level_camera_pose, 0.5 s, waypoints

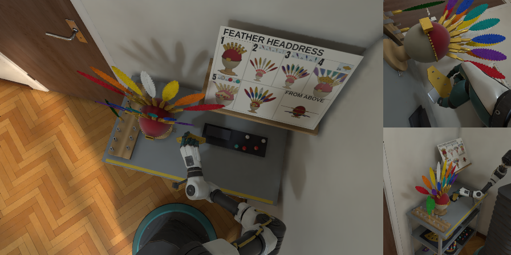R 14 1038 250, 23 55 81, -49 -65 58, 40, tips 15 9 125, 14 83 125, 7 45 62, -11 43 56, -22 42 51. Base. Camera 1171, 1 96 28, 100 -1 0
R504759312523555581451435558040t500500500i500500500m500500500r500500500l500500500 B500500500

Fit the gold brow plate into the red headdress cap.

R486746303529523593454418534025t500527496i503475495m500499501l501500500
